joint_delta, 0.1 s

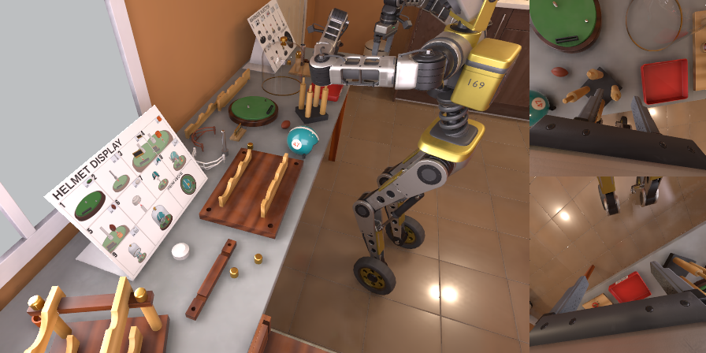R joints 96 43 -79 125 -78 100 -96, 330 -130 251, 0 0 -100, 0 100 0, 110. L joints 79 21 -71 94 -114 99 -114, 502 60 202, 26 0 -96, 0 -100 0, 50. Torso joints 405. Base. Camera -191 1199 785, 49 -56 -67, -75 -66 0

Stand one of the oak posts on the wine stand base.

R500500500499500500500500 L484503489503486483502500
